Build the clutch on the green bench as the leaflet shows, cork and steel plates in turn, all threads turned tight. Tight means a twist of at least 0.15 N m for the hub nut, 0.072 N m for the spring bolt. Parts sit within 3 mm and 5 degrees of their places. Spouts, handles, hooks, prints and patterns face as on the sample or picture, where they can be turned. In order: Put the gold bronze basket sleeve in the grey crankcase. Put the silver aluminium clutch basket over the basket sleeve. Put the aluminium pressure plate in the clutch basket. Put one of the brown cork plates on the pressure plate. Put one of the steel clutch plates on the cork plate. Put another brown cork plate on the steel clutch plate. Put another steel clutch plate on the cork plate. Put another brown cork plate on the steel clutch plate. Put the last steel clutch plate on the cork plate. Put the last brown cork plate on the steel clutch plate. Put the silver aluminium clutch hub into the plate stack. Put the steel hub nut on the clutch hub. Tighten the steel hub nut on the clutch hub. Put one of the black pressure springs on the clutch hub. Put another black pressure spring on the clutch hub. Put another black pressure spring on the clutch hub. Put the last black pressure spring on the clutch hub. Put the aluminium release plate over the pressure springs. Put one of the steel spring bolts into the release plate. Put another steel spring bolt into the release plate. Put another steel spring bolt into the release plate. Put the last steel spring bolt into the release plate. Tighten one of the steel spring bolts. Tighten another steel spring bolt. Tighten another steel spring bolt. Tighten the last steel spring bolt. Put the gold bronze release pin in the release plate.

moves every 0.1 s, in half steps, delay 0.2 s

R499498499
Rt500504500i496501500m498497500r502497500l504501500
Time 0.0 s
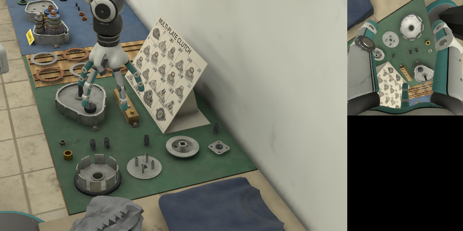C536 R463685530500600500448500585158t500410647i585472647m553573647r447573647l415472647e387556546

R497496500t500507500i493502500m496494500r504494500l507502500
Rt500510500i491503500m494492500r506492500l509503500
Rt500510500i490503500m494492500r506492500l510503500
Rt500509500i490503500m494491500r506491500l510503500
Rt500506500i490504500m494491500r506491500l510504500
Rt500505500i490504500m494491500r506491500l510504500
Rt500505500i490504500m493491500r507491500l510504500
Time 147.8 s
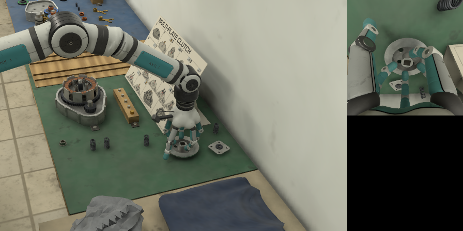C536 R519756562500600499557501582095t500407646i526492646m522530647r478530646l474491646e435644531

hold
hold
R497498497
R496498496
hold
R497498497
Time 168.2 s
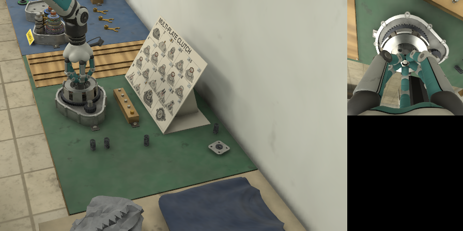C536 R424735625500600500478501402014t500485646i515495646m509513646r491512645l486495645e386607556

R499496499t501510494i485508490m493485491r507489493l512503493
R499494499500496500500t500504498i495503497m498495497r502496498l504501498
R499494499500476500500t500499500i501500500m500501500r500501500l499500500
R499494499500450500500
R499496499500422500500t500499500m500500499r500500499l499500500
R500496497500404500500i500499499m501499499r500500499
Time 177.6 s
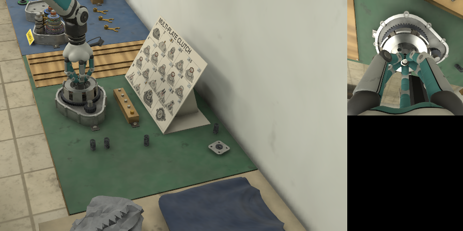C536 R424735625500600500477500403017t500482647i516495648m510513647r491513647l484494648e386607556

Rt500498499i501499499m501501499r498501499l498499499
Rt500495500i505498499m503505500r496504500l495498500
Rt500495500i507497499m504505499l496499500
Rt500497500i505498499m503504500
Ri502499500
R499498499500484500500m500500501
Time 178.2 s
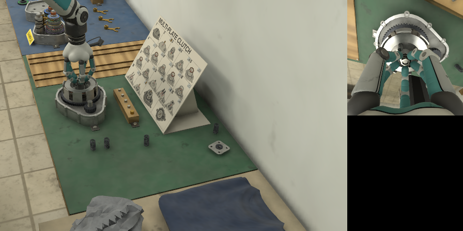C536 R424735625500600500477500403028t500478646i521493647m513517646r487517647l479493647e386607556

R499498499500458500500
R499498496500430500500t500500501i499500500
R499498496500410500500
R500496497500400500500
R499496499501396501500
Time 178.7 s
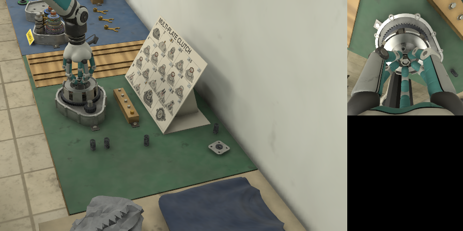C536 R424735625500600499515499401029t500477647i522493647m513518647r487518647l479493647e386607557

R499498499501394501500
R500498497500394500500
R500498497500396500500
R497498497500396500500
R497498497500396500500
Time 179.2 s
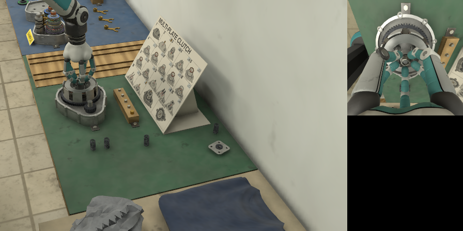C536 R424735625500600500590500456029t500477647i521493647m513518647r487518647l479493647e386607556

R500498497500396500500
R500498497500396500500
R500498497500394500500
R499496499500394500500
R499496499500396500500
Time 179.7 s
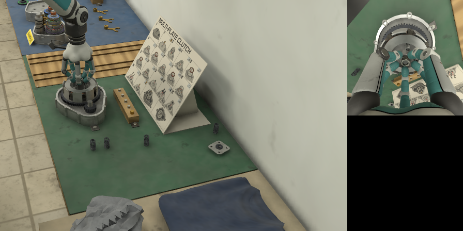C536 R424735625500600500587500549029t500477647i521493647m513518647r487518647l479493647e386607556

R497498497500396500500
R499498496500396500500
R500498497500396500500
R500498497500396500500
R499498499500394500500
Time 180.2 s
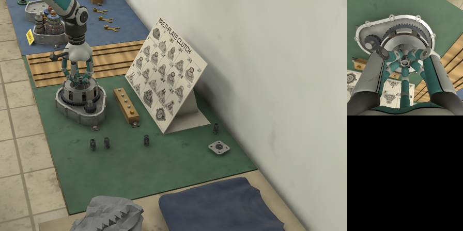C536 R424735625500600500509500600029t500477647i521493647m513518647r487518647l479493647e386607556

R499498499500394500500
R499498499500396500500
R499498496500396500500
R499496496500396500500
R500496497500396500500
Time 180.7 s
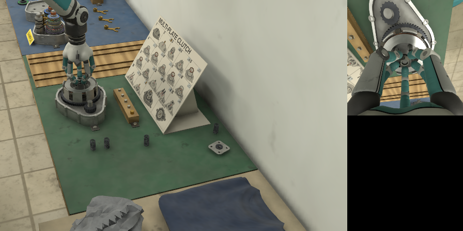C536 R424735625500600500429500571029t500477647i521493647m513518647r487518647l479493647e386607556

R499498499500396500500
R499498499500394500500
R499498499500394500500
R499498496501404499500
R499498496501422499500
